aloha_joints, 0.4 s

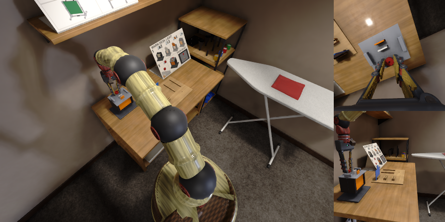R joints 3 47 17 54 0 61 12, 805 -41 169, 0 0 -100, 27 96 0, 26. Torso joints 245. Camera 39 143 945, 43 -37 -82, -65 -76 1
[0.053, 0.812, 0.305, 0.942, -0.001, 1.073, 0.217, 0.19, 0.245]

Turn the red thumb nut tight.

[0.053, 0.816, 0.304, 0.940, 0.003, 1.080, 1.097, 0.13, 0.245]
